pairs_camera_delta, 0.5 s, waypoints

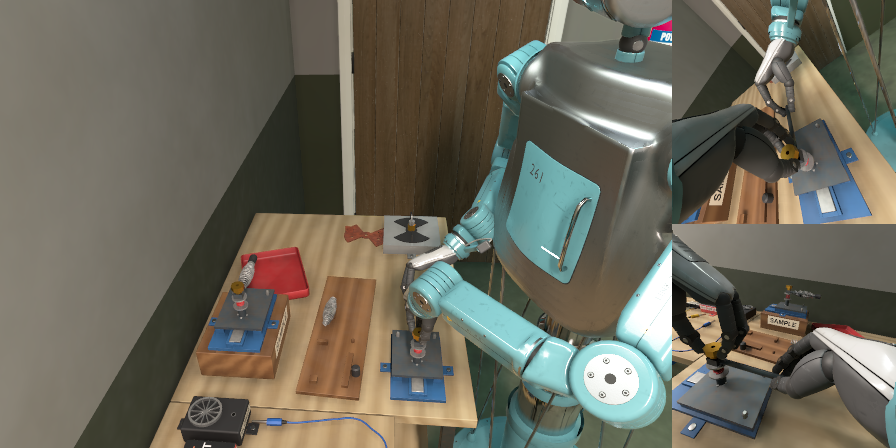R 180 173 1102, -18 98 -3, -98 -17 12, 3, tips 15 38 124, 23 57 125, 6 55 127. L 165 213 997, 4 85 53, 17 51 -84, 19, tips 16 -30 124, 24 -64 125, 6 -64 125. Base. Camera 825, -3 -85 -53

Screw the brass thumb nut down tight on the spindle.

R: position x=+0 y=+0 z=+0 rotation rx=+0.1 ry=+0.1 rz=+0.2 grip=-2 thumb thumb_x=+1 thumb_y=+11 thumb_z=-3 index index_x=-1 index_y=-5 index_z=-2 middle middle_x=-1 middle_y=-6 middle_z=-4 | L: position x=-1 y=+0 z=+0 rotation rx=+2.7 ry=+52.2 rz=+32.7 grip=-14 thumb thumb_x=+1 thumb_y=-10 thumb_z=-3 index index_x=-1 index_y=+7 index_z=-2 middle middle_x=+0 middle_y=+5 middle_z=-2 | base forward=+0 left=+0 turn_left=+0.0
